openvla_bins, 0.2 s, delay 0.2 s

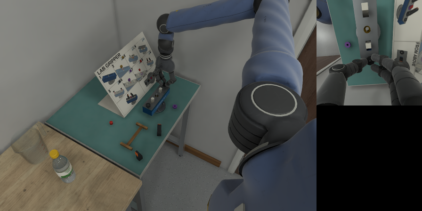R 38 -130 1360, 0 65 76, -78 -48 41, 8, tips 0 -16 176, 15 14 177, -15 15 177. Base. Camera 1071, 0 -65 -76

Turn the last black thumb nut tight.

127 128 127 127 172 179 0 128 128 128 128 128 128 128 128 128 128 128 128
